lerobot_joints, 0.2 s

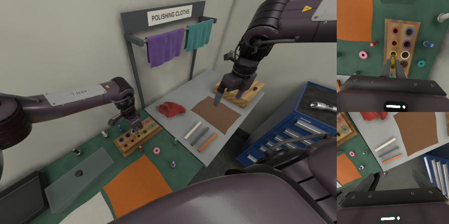R joints 6 132 -2 119 -71 38 123, 365 -404 347, 0 0 -100, 0 -100 0, 110. L joints 98 5 -115 73 -69 15 90, 528 3 132, 0 0 -100, 93 36 0, 14. Torso joints 794. Base. Camera 128 -34 682, 61 -25 -76, -38 -92 0
{"right_j1.pos": 6.1, "right_j2.pos": 132.2, "right_j3.pos": -1.6, "right_j4.pos": 119.4, "right_j5.pos": -70.9, "right_j6.pos": 38.5, "right_j7.pos": 123.2, "right_grip.pos": 100, "left_j1.pos": 98.2, "left_j2.pos": 4.5, "left_j3.pos": -115.0, "left_j4.pos": 72.7, "left_j5.pos": -68.8, "left_j6.pos": 14.9, "left_j7.pos": 90.2, "left_grip.pos": 13, "t1.pos": 793.8, "forward.pos": 0.0, "left.pos": 0.0, "turn_left.pos": 0.0}

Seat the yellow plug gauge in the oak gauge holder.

{"right_j1.pos": 6.1, "right_j2.pos": 132.2, "right_j3.pos": -1.6, "right_j4.pos": 119.5, "right_j5.pos": -70.9, "right_j6.pos": 38.5, "right_j7.pos": 123.3, "right_grip.pos": 100, "left_j1.pos": 96.1, "left_j2.pos": 3.3, "left_j3.pos": -115.5, "left_j4.pos": 70.9, "left_j5.pos": -67.6, "left_j6.pos": 13.6, "left_j7.pos": 90.1, "left_grip.pos": 0, "t1.pos": 793.9, "forward.pos": 0.0, "left.pos": 0.0, "turn_left.pos": 0.0}
